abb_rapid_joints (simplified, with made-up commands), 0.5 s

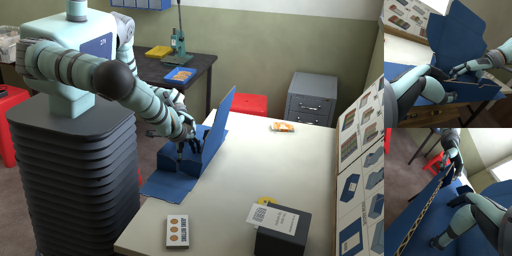R joints 98 41 -117 108 30 -19 61, 437 -15 793, 16 0 -99, 20 98 4, 81, tips 11 -9 101, 17 83 106, 3 90 105. L joints -5 25 -18 120 72 -40 42, 375 77 818, 2 -93 -37, -100 -2 -1, 18, tips 13 -27 103, 17 -61 105, 4 -53 104. Torso joints 221. Base. Camera 802 -1000 1462, -30 83 -47, 94 35 2
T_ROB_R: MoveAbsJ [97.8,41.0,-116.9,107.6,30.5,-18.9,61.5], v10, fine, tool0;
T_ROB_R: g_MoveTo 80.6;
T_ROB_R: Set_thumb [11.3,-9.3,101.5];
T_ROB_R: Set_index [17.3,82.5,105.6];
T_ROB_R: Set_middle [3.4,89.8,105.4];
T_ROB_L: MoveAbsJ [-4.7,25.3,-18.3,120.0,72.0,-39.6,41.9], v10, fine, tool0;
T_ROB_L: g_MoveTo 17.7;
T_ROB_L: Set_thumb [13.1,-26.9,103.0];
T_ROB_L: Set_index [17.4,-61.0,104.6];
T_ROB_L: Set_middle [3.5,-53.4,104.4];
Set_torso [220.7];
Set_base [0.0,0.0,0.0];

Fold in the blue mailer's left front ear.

T_ROB_R: MoveAbsJ [96.6,40.0,-117.3,106.2,30.2,-18.9,61.3], v20, fine, tool0;
T_ROB_R: g_MoveTo 67.8;
T_ROB_R: Set_thumb [17.4,-6.2,102.5];
T_ROB_R: Set_index [19.2,73.5,107.6];
T_ROB_R: Set_middle [3.3,89.6,105.4];
T_ROB_L: MoveAbsJ [-4.3,24.9,-18.3,119.7,71.7,-39.8,42.3], v10, fine, tool0;
T_ROB_L: g_MoveTo 0.0;
T_ROB_L: Set_thumb [15.0,-45.4,97.3];
T_ROB_L: Set_index [17.4,-52.9,103.2];
T_ROB_L: Set_middle [3.8,-46.9,103.4];
Set_torso [219.9];
Set_base [0.0,-0.2,0.0];
